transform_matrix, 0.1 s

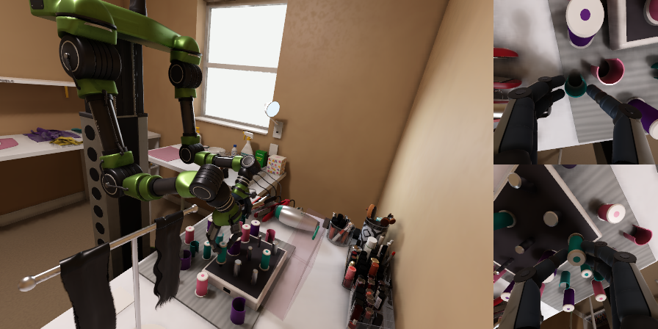R 564 -183 121, -2 -1 -100, -64 -77 2, 17, tips 0 -18 145, 12 16 146, -12 16 146. L 502 103 55, 19 -6 -98, -35 -94 0, 31, tips 0 24 146, 12 -24 146, -12 -24 147. Base. Camera 811 -703 593, -34 88 -32, 91 40 12
right matrix: 0.767 -0.641 -0.016 0.564 -0.641 -0.767 -0.014 -0.183 -0.003 0.021 -1.000 0.121; gripper: 0.017; thumb: 0.000 -0.018 0.145; index: 0.012 0.016 0.146; middle: -0.012 0.016 0.146
left matrix: 0.918 -0.349 0.188 0.502 -0.343 -0.937 -0.065 0.103 0.198 -0.005 -0.980 0.055; gripper: 0.031; thumb: 0.000 0.024 0.146; index: 0.012 -0.024 0.146; middle: -0.012 -0.024 0.147
base: 0.000 0.000 0.000

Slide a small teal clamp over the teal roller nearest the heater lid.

right matrix: 0.767 -0.641 -0.014 0.564 -0.642 -0.767 -0.013 -0.182 -0.003 0.019 -1.000 0.100; gripper: 0.002; thumb: 0.000 -0.009 0.142; index: 0.012 0.009 0.144; middle: -0.012 0.009 0.144
left matrix: 0.918 -0.349 0.189 0.502 -0.343 -0.937 -0.065 0.103 0.200 -0.005 -0.980 0.049; gripper: 0.022; thumb: 0.000 0.018 0.146; index: 0.012 -0.019 0.146; middle: -0.012 -0.019 0.147
